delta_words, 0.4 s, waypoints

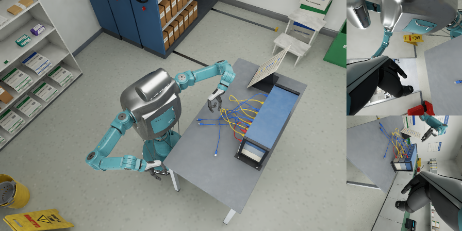R -176 1336 421, 41 76 -51, 79 -1 62, 14, tips 15 26 124, 15 68 126, 6 44 74. L 155 1312 829, 14 78 -61, 97 0 22, 15, tips 15 -26 124, 15 -68 125, 6 -44 74. Base. Camera 2526, -7 85 52, 100 9 0

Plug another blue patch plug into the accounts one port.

R right 0t500500500i500500500m500500500 L left 32 down 141 near 46 tipaway 1 cw 16 open 1t500500500i500500500m500500500 B500500500
